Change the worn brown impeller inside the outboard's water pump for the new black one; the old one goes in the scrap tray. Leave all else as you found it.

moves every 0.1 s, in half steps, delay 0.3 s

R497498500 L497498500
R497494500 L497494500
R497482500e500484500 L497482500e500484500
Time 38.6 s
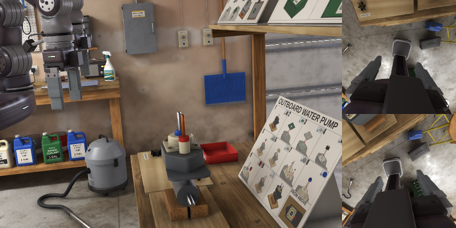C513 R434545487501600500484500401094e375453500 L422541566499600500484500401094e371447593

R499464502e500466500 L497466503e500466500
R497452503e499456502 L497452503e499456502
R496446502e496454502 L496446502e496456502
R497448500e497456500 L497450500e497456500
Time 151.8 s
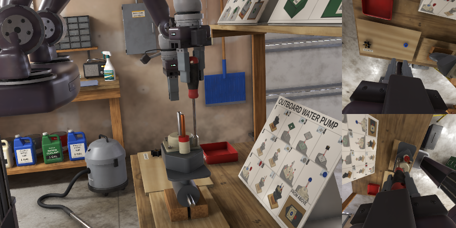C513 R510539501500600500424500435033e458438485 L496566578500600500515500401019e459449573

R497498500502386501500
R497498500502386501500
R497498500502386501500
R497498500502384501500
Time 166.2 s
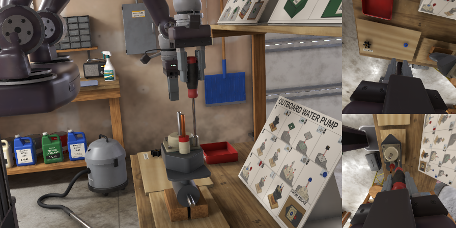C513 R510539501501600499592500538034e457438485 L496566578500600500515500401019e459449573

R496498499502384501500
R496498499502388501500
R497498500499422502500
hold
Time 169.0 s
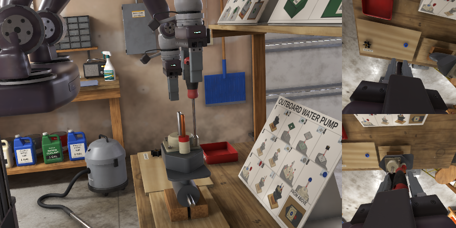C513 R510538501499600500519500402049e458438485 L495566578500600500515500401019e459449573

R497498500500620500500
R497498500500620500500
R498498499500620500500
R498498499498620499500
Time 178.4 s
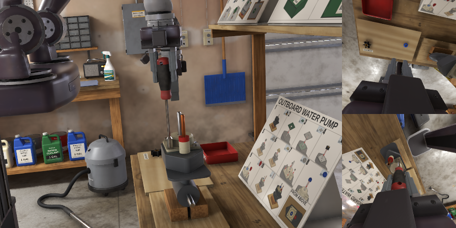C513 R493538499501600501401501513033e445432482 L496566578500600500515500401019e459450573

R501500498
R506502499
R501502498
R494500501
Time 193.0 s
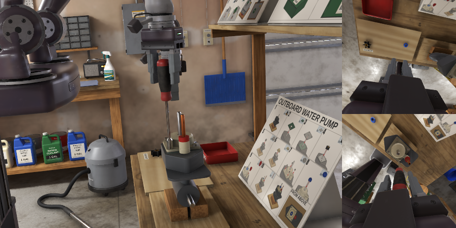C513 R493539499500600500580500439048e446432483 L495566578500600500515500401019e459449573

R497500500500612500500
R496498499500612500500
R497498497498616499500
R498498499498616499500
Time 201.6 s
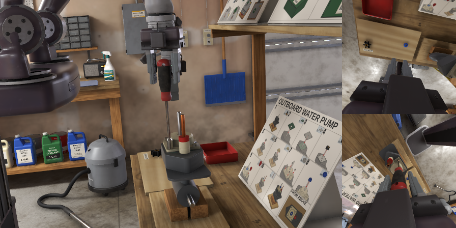C513 R493538499500600500406500533048e446432482 L495566578500600500515500401019e459449573

R497498497501518498490
R498498499500502500490
R500500500500482500490
R497500500500438500500
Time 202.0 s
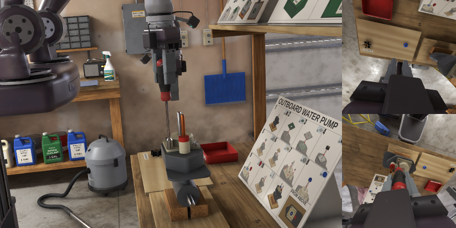C513 R493538499501600500445501583033e446432483 L495566578500600500515500401019e459449573

R497498500500402500500
R497498500502386501500
R498500499502388501500
R497500500502386501500
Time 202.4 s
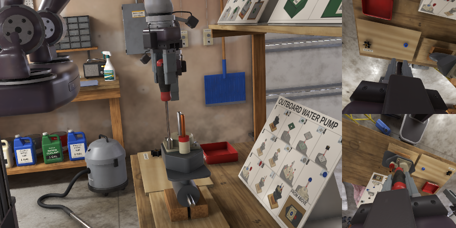C513 R493538499501600500431500573033e446432483 L496566578500600500515500401019e459449573

R497498500503386500500
R497498500502386501500
R499498502502386501500
R497500500502386501500
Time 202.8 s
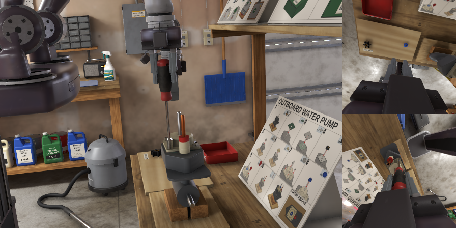C513 R493538499500600500400500498033e446432483 L495566578500600500515500401019e459449573

R497500500503386503500
R496500502503386503500
R496500502503386503500
R496500502503386503500
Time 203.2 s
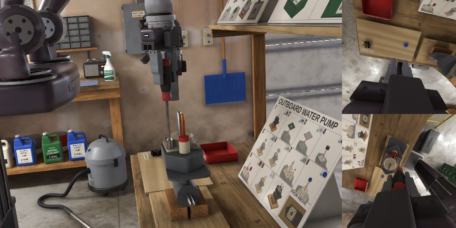C513 R493538499500600500434500425033e446432483 L496566578500600500515500401019e459449573

R496500502503386503500
R496500502503386503500
R494500501503386503500
R494500501502386501500
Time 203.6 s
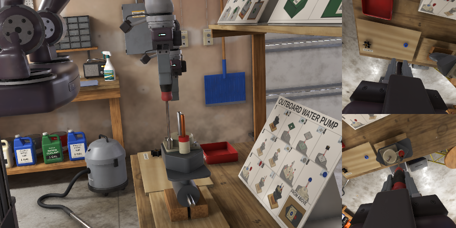C513 R493538499500600500512500401033e446432483 L496566578500600500515500401019e459449573

R494500501500386503500
R496500502500386503500
R494500501502386504500
R496500499502386504500
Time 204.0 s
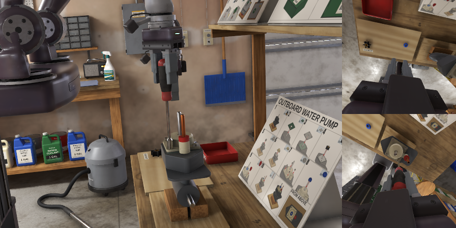C513 R493538499501600500582499443033e446432483 L496566578500600500515500401019e459449573

R496500499500386503500
R494500501500386503500
R494500501500386503500
R496500499500386503500
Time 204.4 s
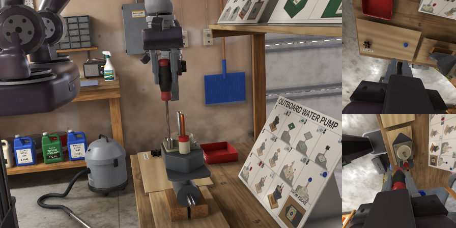C513 R493538499501600499597500522033e446432483 L496566578500600500515500401019e459449573

R496500499500386503500
R497500497500388503500
R497500497500404503500
R497500497502444501500
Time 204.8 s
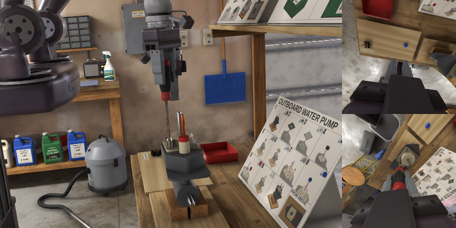C513 R493538499501600499548500588033e446432483 L495566578500600500515500401019e459449573

hold
hold
hold
R497498500499500502515
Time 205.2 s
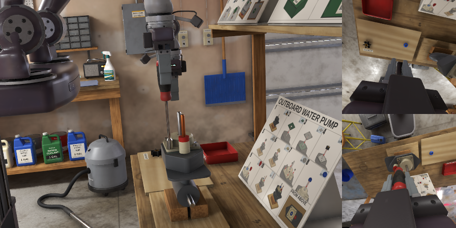C513 R493538499501600500486500599033e446432483 L495566578500600500515500401019e459449573

hold
hold
hold
R497498500500518500500
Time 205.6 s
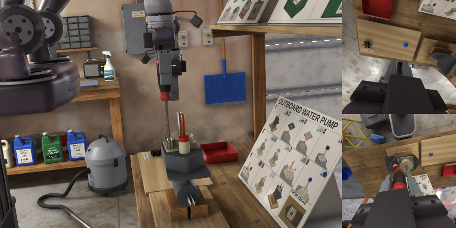C513 R493538499500600500485500599048e446432483 L496566578500600500515500401019e459450573

R497498500500560500500
R498498499498598499500
R498498499498612499500
R497500500498614499500
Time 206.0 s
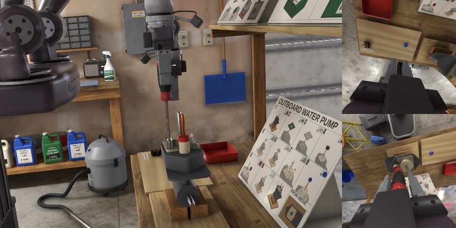C513 R493538499500600500495500600048e446432483 L495566578500600500515500401019e459449573

R497500500498614499500
R498498499498614499500
R497498497498614499500
R496498499500612500500
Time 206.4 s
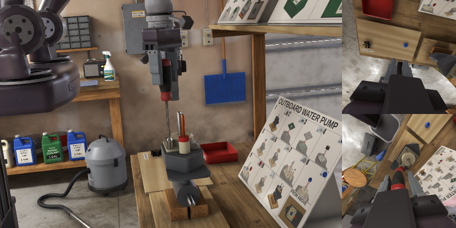C513 R493539499500600499568501573048e446432483 L495566578500600500515500401019e459449573

R497498500500614500500
R498498499498614499500
R497500500498614499500
R497500500498612499500
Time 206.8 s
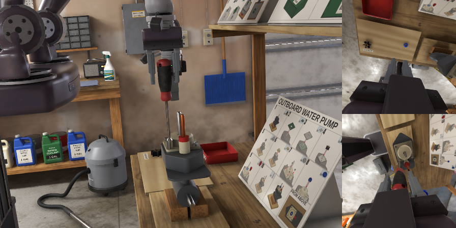C513 R493538499499600500600501499048e446432483 L495566578500600500515500401019e459449573

R497498500500614500500
R496498499500614500500
R497498497498614499500
R498498499498614499500
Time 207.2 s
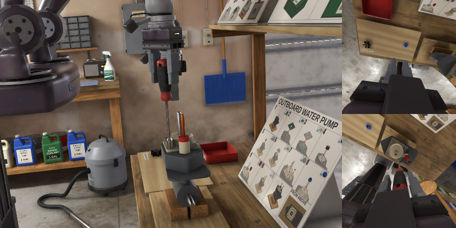C513 R493538499499600500566500425048e446432483 L495566578500600500515500401019e459449573

R497498500501612498500
R497500500501614498500
R497500500498614499500
R498498499498612499500
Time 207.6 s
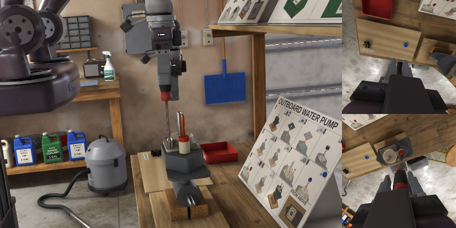C513 R493538499499600500489500401048e446432483 L495566578500600500515500401019e459449573

R498498499500614500500
R498498499500614500500
R497498500498614499500
R497498500498614499500
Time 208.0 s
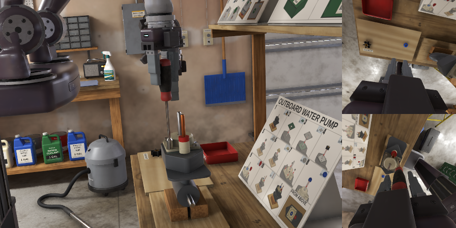C513 R493538499500600500419500441048e446432483 L495566578500600500515500401019e459449573

R497498500500614497500
R498498499500596497460
R498498499500554500460
R498500499500518500460
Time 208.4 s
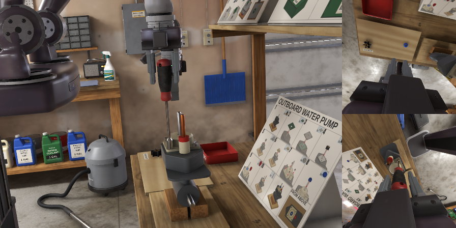C513 R493538499500600500402500521048e446432483 L495566578500600500515500401019e459449573

R497500500500502500490
R497500500500480500490
R497500500500436500490
R497500500500400500500
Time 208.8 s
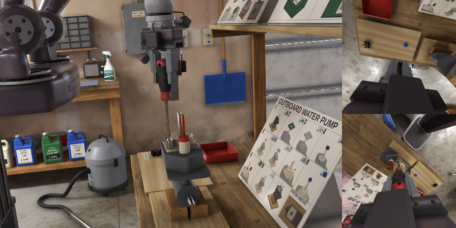C513 R493538499500600500415500553033e446432482 L495566578500600500515500401019e459449573

R497500500502386501500
R498500499502384501500
R498500499502384501500
R497500500502382501500
